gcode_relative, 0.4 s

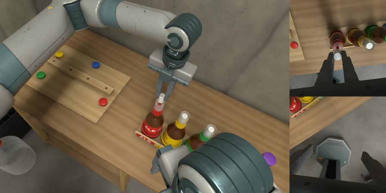R 442 -4 387, 0 0 -100, 0 -100 0, 128. L 581 297 299, 0 0 -100, 63 -77 0, 20. Base. Camera 334 -5 848, 28 48 -83, 92 -37 10

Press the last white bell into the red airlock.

T2 G91 G1 X-0.2 Y-0.6 Z-9.9 A0.0 B0.0 C0.0 S0.0
